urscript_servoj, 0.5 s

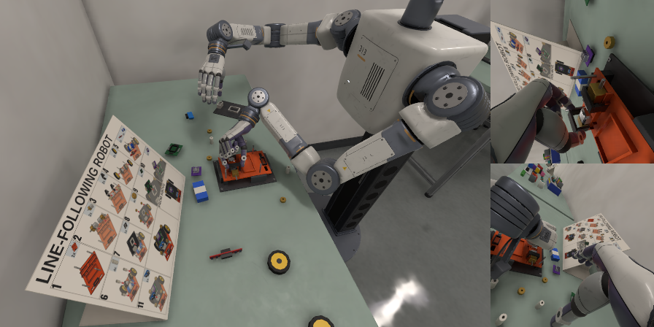R joints 49 59 -42 103 108 -58 -41, 537 -196 189, 12 32 -94, 35 87 34, 96, tips 15 -12 123, 21 106 124, 4 106 125, -13 107 122, -28 104 102. L joints 35 -8 -55 88 -39 -115 19, 524 26 72, 3 72 -69, -100 0 -5, 22, tips 15 -20 124, 15 -69 125, 7 -45 64, -10 -42 57, -21 -41 52. Torso joints 721. Base. Camera 646 549 657, -20 -65 -73, -97 25 4
servoj([0.8580, 1.0350, -0.7402, 1.7992, 1.8769, -1.0160, -0.7123]) # right
rq_move(0) # right
set_thumb([0.015, -0.012, 0.123]) # right
set_index([0.021, 0.106, 0.124]) # right
set_middle([0.004, 0.106, 0.125]) # right
set_ring([-0.013, 0.107, 0.122]) # right
set_little([-0.028, 0.104, 0.102]) # right
servoj([0.6043, -0.1482, -0.9684, 1.5365, -0.6797, -2.0043, 0.3279]) # left
rq_move(197) # left
set_thumb([0.015, -0.020, 0.124]) # left
set_index([0.015, -0.069, 0.125]) # left
set_middle([0.007, -0.045, 0.064]) # left
set_ring([-0.010, -0.042, 0.057]) # left
set_little([-0.021, -0.041, 0.052]) # left
set_torso([0.721])
set_base([0.000, 0.000, 0.0000])

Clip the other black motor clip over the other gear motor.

servoj([0.8573, 1.0354, -0.7399, 1.7977, 1.8781, -1.0163, -0.7144]) # right
servoj([0.6168, -0.1629, -0.9976, 1.4648, -0.7082, -2.0069, 0.3228]) # left
rq_move(237) # left
set_thumb([0.015, -0.025, 0.123]) # left
set_index([0.015, -0.063, 0.124]) # left
set_middle([0.007, -0.045, 0.065]) # left
set_ring([-0.010, -0.042, 0.058]) # left
set_base([0.000, 0.000, -0.0001])
